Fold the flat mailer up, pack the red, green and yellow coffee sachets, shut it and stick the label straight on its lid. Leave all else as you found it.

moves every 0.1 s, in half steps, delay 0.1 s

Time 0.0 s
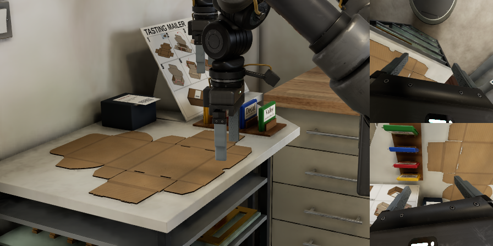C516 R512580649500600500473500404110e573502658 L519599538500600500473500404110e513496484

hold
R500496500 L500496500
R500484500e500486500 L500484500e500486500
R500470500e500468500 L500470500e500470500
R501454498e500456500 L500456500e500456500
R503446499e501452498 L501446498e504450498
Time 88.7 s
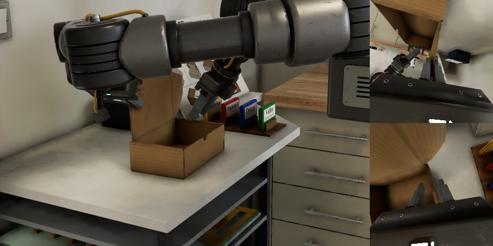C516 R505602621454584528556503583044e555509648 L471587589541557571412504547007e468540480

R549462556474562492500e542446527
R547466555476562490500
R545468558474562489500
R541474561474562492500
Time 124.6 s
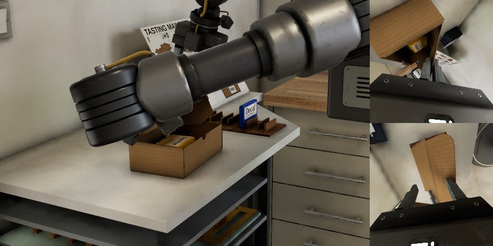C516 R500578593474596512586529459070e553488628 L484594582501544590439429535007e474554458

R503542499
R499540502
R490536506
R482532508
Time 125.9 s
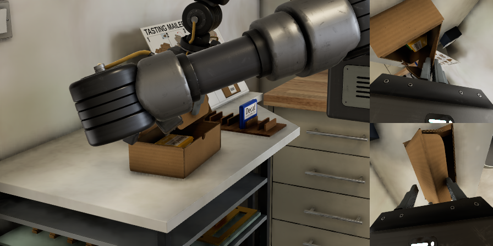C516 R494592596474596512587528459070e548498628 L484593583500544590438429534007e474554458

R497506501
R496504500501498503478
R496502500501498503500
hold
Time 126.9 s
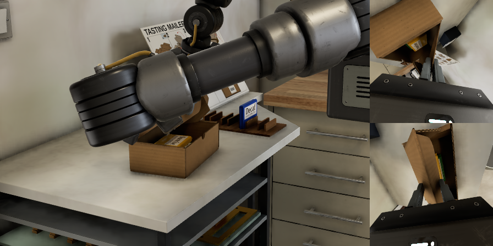C516 R494593596473595513587530461038e548498628 L484593582500543590438429534007e474554458

hold
hold
hold
L501502494
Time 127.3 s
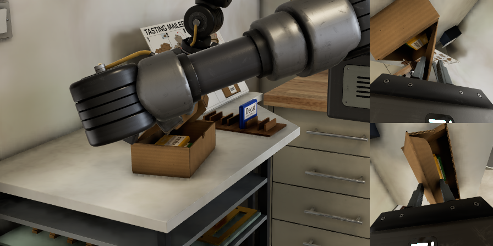C516 R494593596473595513587530461040e548498628 L484593582501543590438429534029e474554458

R498500499 L501488466
L501470434497502501506
L497460417489510507500e513436434
R501502498501500503500 L490464422478518515500
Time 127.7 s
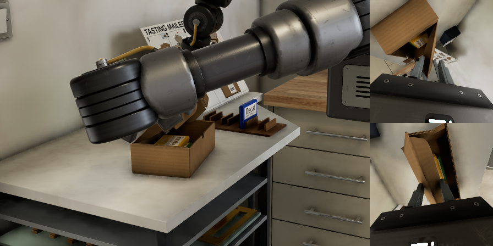C516 R494593596472595513587530461039e548498628 L484589574501544590439429536035e476551451

R505510499502500508500 L484474447469526521500
R510518499505500515500 L480484467464532526500
R511524497509502521500 L477488480461534528500
R508526498511502525500 L476490481461534528500
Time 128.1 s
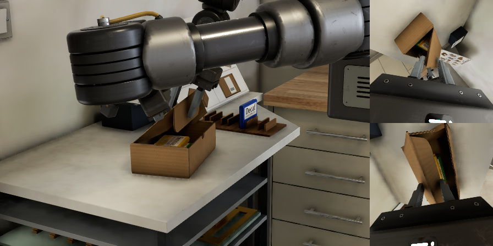C516 R495595595466593515584538462040e548499628 L481584564509562578459431560035e475537447

R508526498513500526500 L477490480461532528500
R508526498513500526500e484514468 L475488479461532528500
R506526497511500525500e483516462 L474488480459532527500
R506522497507500520508 L474486480459534527500
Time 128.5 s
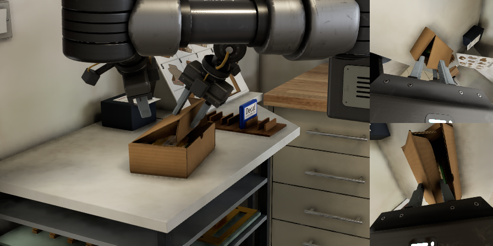C516 R497600595450583524576556466039e545502623 L476581560510581557487444582035e471525457

R509516496498500499500 L474486480460534530500
R514510496490500478518 L474486480460532530500e501418577
R514504496485500466500 L474484480461532528500e510406578
R516502493483500462514 L472482481461532528500e519400578
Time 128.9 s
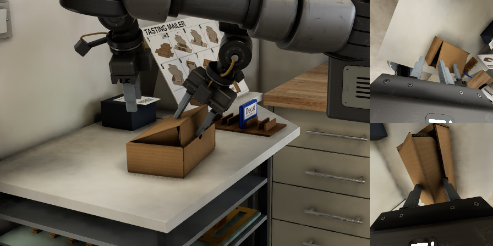C516 R499602594453585522578552465058e544504622 L471579556503595532517468593035e470511472

R516500493483500462500 L472482481461532528500e528402579
R514498492482500464504 L473482479463530527500e533412575
R513498494483500465500 L480488486476520518500e525444549
R510498494486500469500 L491494495
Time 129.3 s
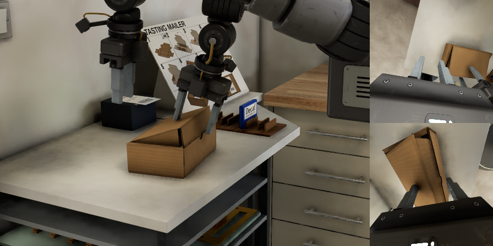C516 R501602593473595512587530461073e546503628 L466576553490599510538495592035e475492487

R507508495491500479500
R506520497
R506528497
R505528499
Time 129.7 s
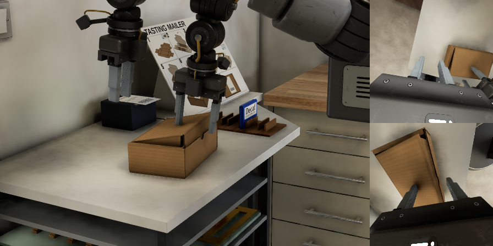C516 R503604592488599506590514459073e546505629 L465575552487599506541500591035e477489489

R503524499
R503520499
R500516500
R500510500
